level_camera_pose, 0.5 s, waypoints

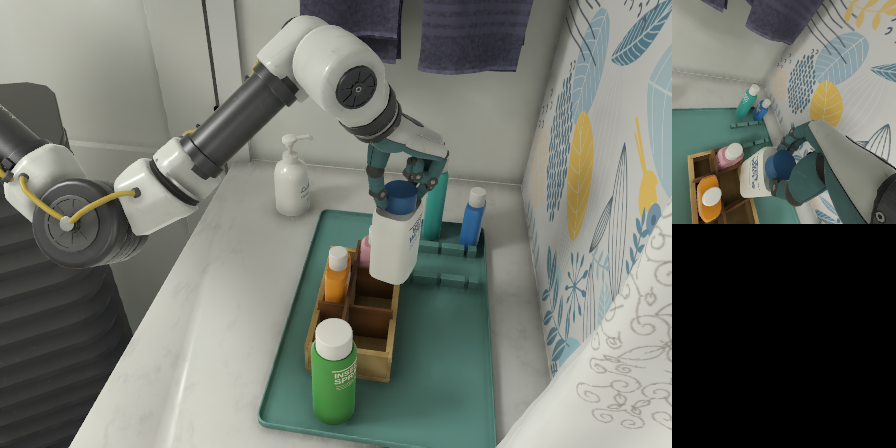R 85 426 599, 0 100 0, 84 0 54, 37, tips 15 20 124, 24 72 125, 7 73 125, -10 42 56, -22 42 51. Base. Camera 674, 0 62 78, 100 -1 0
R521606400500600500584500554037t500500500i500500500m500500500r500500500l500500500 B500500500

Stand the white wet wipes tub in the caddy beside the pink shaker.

R514612401500600500565500576023t500511498i500494499m500495498
